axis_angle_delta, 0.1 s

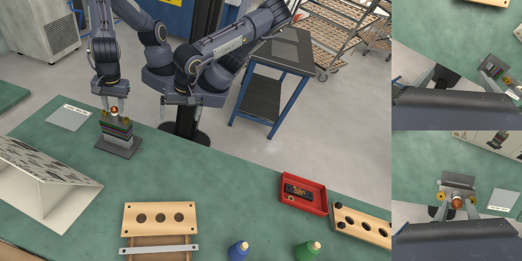R 524 -131 1003, 0 0 -100, 27 -96 0, 41. L 482 105 1031, 0 0 -100, 45 -89 0, 110. Base. Camera 1032 253 1576, -68 -10 -73, -30 94 16

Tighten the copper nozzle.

right position: 0.0 -0.1 0.0; rotation: 0.03 1.00 0.01 0.1; gripper: 0.1
left position: 0.0 0.0 0.0
base: 0.0 0.0 0.0
